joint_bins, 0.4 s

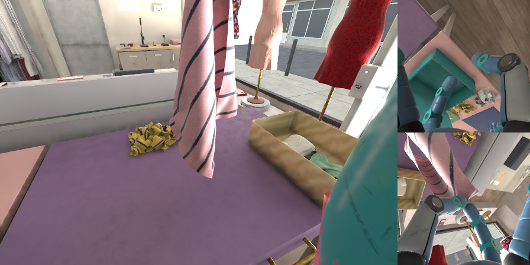R joints 92 88 -44 128 100 -109 105, 361 -341 1364, 45 -20 -87, 61 -64 47, 0, tips 0 -5 122, 96 0 108, 0 9 122, -96 0 108. L joints 69 78 -40 143 111 -100 64, 267 266 1201, 1 1 -100, -94 33 -1, 30, tips 0 22 123, 95 0 110, 0 -21 123, -93 0 111. Torso joints 590. Base. Head -48 32. Camera 136 -67 1206, 57 -63 -53, -74 -67 0

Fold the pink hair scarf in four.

129 126 128 127 127 128 127 0 128 128 128 128 128 128 128 128 128 128 128 128 130 124 126 126 127 127 128 60 128 128 128 128 128 128 128 128 128 128 128 128 128 128 129 124 128 128
